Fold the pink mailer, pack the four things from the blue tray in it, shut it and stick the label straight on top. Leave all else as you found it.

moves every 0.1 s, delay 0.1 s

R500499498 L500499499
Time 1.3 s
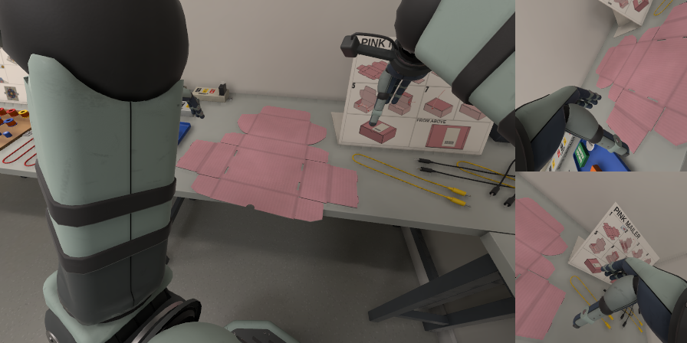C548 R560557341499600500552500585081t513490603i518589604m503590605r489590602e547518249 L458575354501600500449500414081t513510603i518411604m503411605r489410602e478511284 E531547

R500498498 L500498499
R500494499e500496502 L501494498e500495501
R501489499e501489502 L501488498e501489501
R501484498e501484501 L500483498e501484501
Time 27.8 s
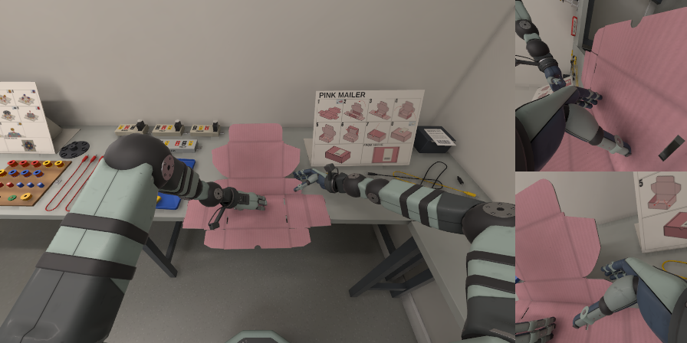C548 R535646369410544499513528595081t513489603i518589604m503590605r489590602e601583290 L493660354503591541400503502081t515512603i520413605m503410605r489410602e456559305 E500547

R497508495500500499500 L498510500480500501500
L498510500480500501500t506488503
R499500499 L498510500480500502500t504488503i501512502
L497510498486500502500t503488503
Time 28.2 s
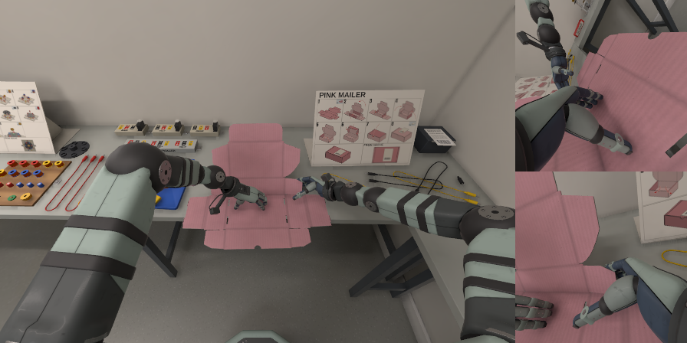C548 R535652367412547499514528595081t513489603i518589604m503590605r489590602e601585289 L493660355502599513400502501081t518511603i521414605m503410605r489410602e453565307 E500547

L497510496494500501500t501490502m501501500
Lt499492502i498509502
Lt498493502m501502501
Lt497493501i497508501
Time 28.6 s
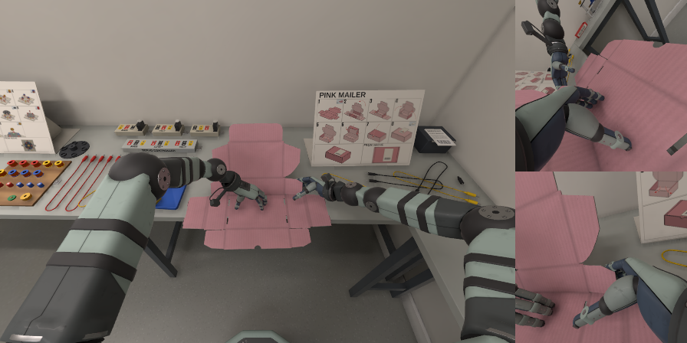C548 R535652366412547499514528595081t513489603i518589604m503590605r489590602e601585289 L493660355501600501400501501081t518507604i522418606m503409605r489410602e450570307 E500547

Lt497494501i497507501
Lt497495501m501502501
R499501501 L498510497t496496501i497507501
Ri500499500 Lt496497501i496507501
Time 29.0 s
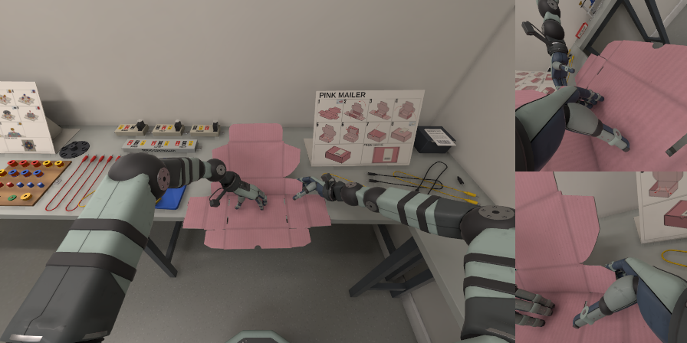C548 R535652367412547499514528595081t513489603i518589604m503590605r489590602e601585290 L493660355502600501400502501080t516507604i520418606m502409605r489410602e450570308 E500547

R499501500 Lt495497501m502502501
Lt495498501i496506501
Lt495498500i496506501m503503501
R500500497i500501500 Lt495498500
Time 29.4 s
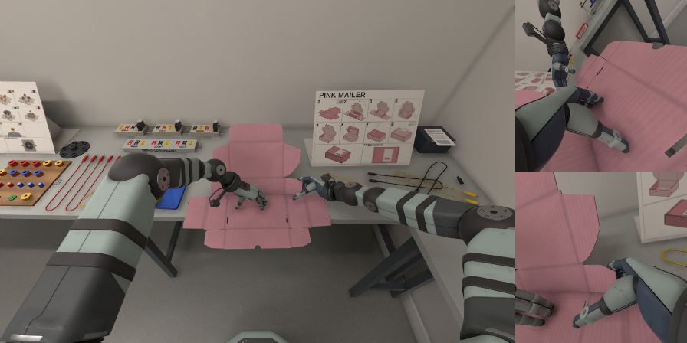C548 R535652367412547499514528595081t513489603i518588604m503590605r489590602e601585290 L493660355502600501400502501081t515508604i518419606m503410605r489410602e450571308 E500547

R504497485e511499491 Lt495499499i497504500
R505495474500499500500e518496484
R496491470e517494484 Lt495499500i498503500
R484488474i500498501 Li498505501
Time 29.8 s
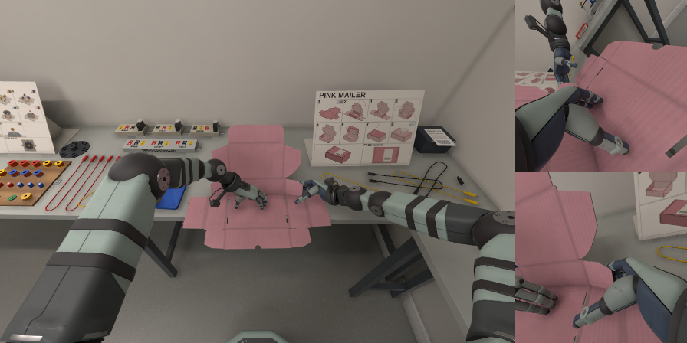C548 R536651361412547499514528595081t513489603i518591604m503590605r489590602e605584286 L493661355502600501400502501081t513509603i517419606m504410605r489410602e450571308 E500547

R474489483 Lt496499500
R467493492 Lt497499500m500502501
R465497503i501497501 Li499503500
R467500510 Li499502500
